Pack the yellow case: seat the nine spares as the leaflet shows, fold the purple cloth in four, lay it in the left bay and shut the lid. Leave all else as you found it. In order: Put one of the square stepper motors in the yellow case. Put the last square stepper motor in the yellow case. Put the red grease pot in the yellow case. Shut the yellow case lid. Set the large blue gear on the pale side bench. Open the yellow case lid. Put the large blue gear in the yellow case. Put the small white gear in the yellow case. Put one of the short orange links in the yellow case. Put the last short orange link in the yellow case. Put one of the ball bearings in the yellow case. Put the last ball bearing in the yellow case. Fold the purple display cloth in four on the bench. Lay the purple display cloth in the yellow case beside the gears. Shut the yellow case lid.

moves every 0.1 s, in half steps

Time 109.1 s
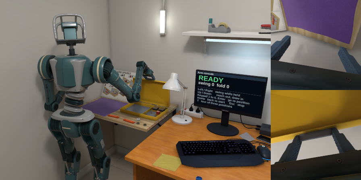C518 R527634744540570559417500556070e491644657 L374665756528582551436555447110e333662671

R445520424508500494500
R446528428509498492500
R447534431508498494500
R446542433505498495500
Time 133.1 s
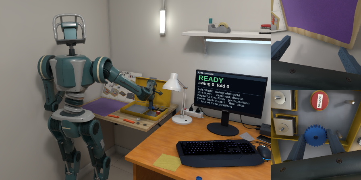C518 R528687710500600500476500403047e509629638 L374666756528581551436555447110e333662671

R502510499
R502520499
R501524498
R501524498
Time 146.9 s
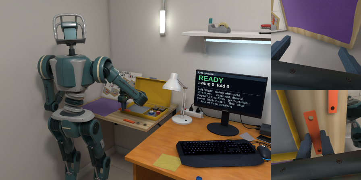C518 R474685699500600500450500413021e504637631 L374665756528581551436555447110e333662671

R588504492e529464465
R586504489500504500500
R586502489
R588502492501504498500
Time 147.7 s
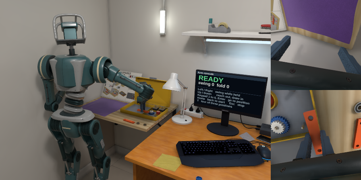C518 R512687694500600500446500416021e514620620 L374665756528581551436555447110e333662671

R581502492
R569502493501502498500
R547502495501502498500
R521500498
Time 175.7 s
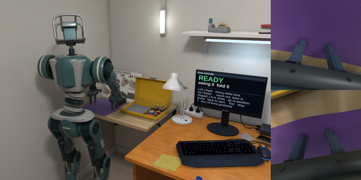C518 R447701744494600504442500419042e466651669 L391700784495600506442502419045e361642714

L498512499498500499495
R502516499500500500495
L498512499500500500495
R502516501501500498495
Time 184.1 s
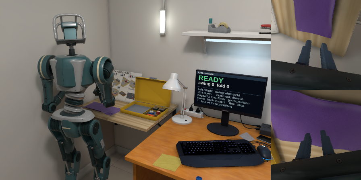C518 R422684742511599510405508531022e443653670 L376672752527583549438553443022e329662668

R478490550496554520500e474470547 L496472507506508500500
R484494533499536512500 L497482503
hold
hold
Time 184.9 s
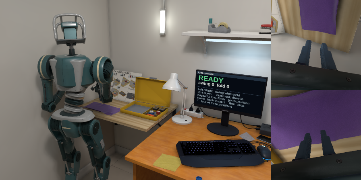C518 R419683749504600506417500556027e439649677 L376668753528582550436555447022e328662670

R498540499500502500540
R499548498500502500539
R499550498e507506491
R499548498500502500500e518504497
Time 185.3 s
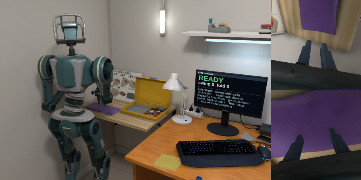C518 R418693749504600506418500557063e439650675 L376668753528582550436555447022e328662669

R498538499e516502501
R500528500
R500520500
R500518500
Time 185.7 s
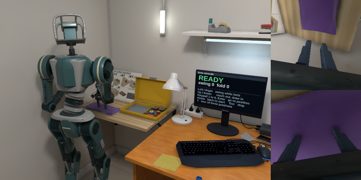C518 R418700748504600506418500557075e441650675 L376668753528582550436555447022e328662670

R500512500
hold
hold
R501510498500500500495
hold
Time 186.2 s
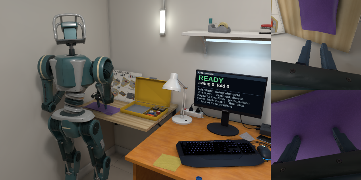C518 R418701749504600506418500557071e441650675 L376668753528582550436555447022e328662669

R500510500500500500495
R502510499499500502495
R502510499
R501510498500500500495
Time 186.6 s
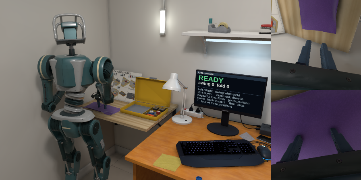C518 R418701749504600506418500557062e441650675 L375668753528582550436555447022e328662669

hold
R501510498500500500495
hold
R501510498500500500495
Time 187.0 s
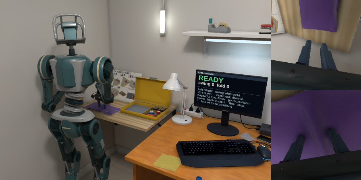C518 R418701749504600506418500557053e441650675 L376668753528582550436555447022e328662670

hold
R501510498499500502495
hold
R501510498500500500495
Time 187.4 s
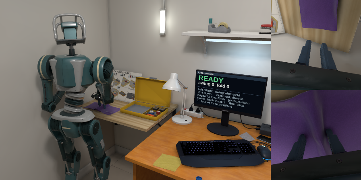C518 R418701749504600506418500557044e441650675 L376668753528582550436555447022e328662670

hold
R501510498500500500495
hold
R501510498499500502495
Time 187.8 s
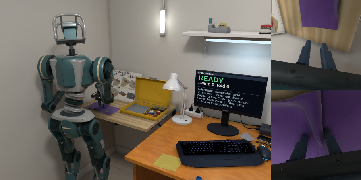C518 R418701749504600506418500557035e441650675 L376668753528582550436555447022e328662670

hold
R501510498500500500495
hold
R501510498500500500495
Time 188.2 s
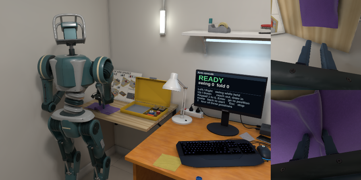C518 R418701749504600506418500557026e441650675 L376668753528582550436555447022e328662670

hold
R501510498498500499495
hold
R501510498499500502495
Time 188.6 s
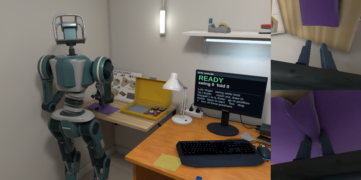C518 R418701749504600506418500557017e441650675 L376668753528582550436555447022e328662670

hold
R501510496500500500495
hold
R501510498498500499496
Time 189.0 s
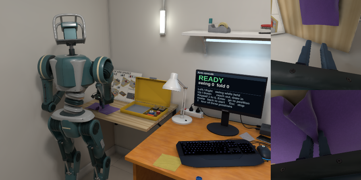C518 R418701749504600506418500557009e441650675 L376668753528582550436555447022e328662670

hold
R501510496500500500497
hold
R503510497498500499497
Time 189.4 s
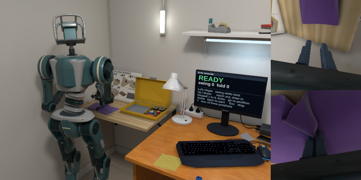C518 R418701749504600507418499557003e441650675 L376668753528582550436555447022e328662670

R503508497
R501502496
R501498496500500500504
R501496498
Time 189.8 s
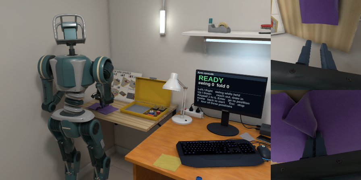C518 R418700748504600506418500557003e441650674 L376668753528582550436555447022e328662670

R500494500
R500492500
R500488500
R500484500
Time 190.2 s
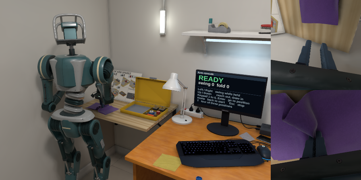C518 R418698748504600506418499557003e441650674 L376668753528582550436555447022e328662670

R500488500
R500494500
hold
hold
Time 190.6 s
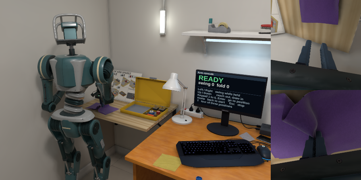C518 R418697748504600506418500557003e441650675 L376668753528582550436555447022e328662670

hold
R503474505
R507446510
R510428515498498499500
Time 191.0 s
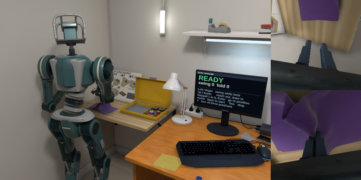C518 R419689750504600506418499557003e442649676 L376668753528582550436555447022e328662670

R513422518
R519420522501498498500
R524420524503498497500
R529424529505500497500
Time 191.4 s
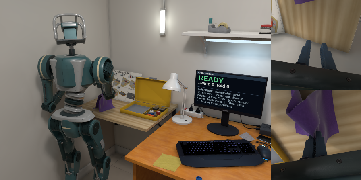C518 R424671755505600508417500556003e443644683 L376668753528582550436555447022e328662670

R534428533505500497500
R540432534503500497500
R543436533503500497500e529462535
R552444527504500499500e554464528
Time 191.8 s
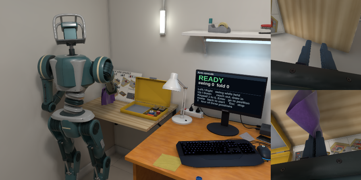C518 R433656762507599511417500555003e448636691 L375668753528582550436555447022e328662670

R563456518506500502500e566472517
R571472508505500504500e560488501
R573484500505500505500
R575496492504498507500
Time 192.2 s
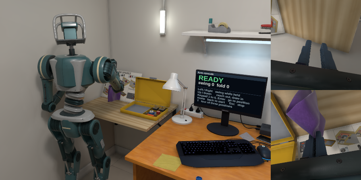C518 R448651764503599515417495555003e461633692 L376668753528582550436555447022e328662669

R576506482502498507500
R575514471500500508500
R571520464500500508500
R566526458502498509500
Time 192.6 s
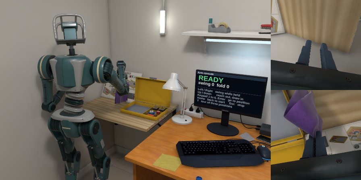C518 R465654757497599516417489554003e470637685 L376668753528582550436555447022e328662670

R565530456499498510500
R565532456499500510500e559512446
R562536457501500511500e578502437
R560544459503498511500e576498430 L500500500
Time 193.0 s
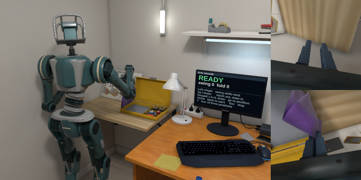C518 R479662748489598516418482554003e483640673 L376668753528582550436555447022e328662670

R555548462503498511500e553504432
R552550463506500510500
R552554465506500508500
R554554465506500508500
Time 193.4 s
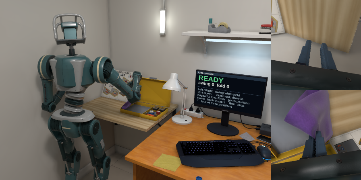C518 R491673740482596520419474552003e492642659 L375668753528582550436555447022e328662670

R554554465507500510500
R552554463507498510500
R552554465506498508500
R549550468505500505500
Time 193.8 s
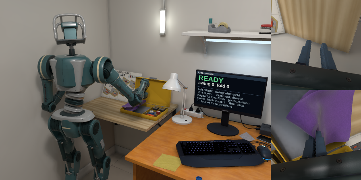C518 R502686732475594525421465550003e494644648 L376668753528582550436555447022e328662670

R544546469505500505500
R537538473
R531530480
R526526482
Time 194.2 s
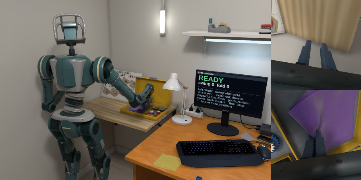C518 R510693726473593526421463549003e495644643 L375668753528582550436555447022e328662670

R523524484
R515514490
hold
hold
hold
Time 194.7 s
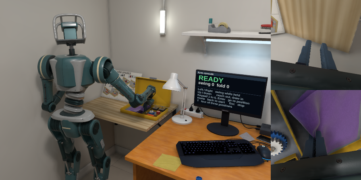C518 R513696724473593526421463550003e496644642 L375668753528582550436555447022e328662670

hold
R498500499499500502513
hold
hold
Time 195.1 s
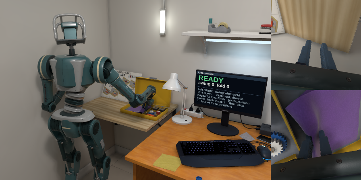C518 R512696724472592526422462550016e496644642 L376668753528582550436555447022e328662670

hold
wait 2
R502496501
R508478494
R511458484499500498500
